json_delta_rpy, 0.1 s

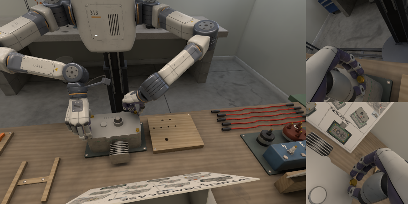R 559 -84 118, 5 -1 -100, 100 2 5, 17, tips 15 31 124, 24 63 126, 6 63 126, -10 40 66, -21 39 60. L 461 104 118, -4 -2 -100, 75 66 -5, 17, tips 15 -31 124, 24 -63 125, 6 -62 125, -9 -40 66, -21 -39 59. Base. Camera 991 80 604, -76 14 -63, 16 99 3

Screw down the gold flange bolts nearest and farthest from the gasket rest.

{"right": {"position": {"x": -1.2, "y": -0.1, "z": -0.1}, "rotation": {"roll": 0.1, "pitch": 0.4, "yaw": 10.0}}, "left": {"position": {"x": -0.3, "y": 0.6, "z": -0.2}, "rotation": {"roll": 0.2, "pitch": 0.1, "yaw": 10.1}}}
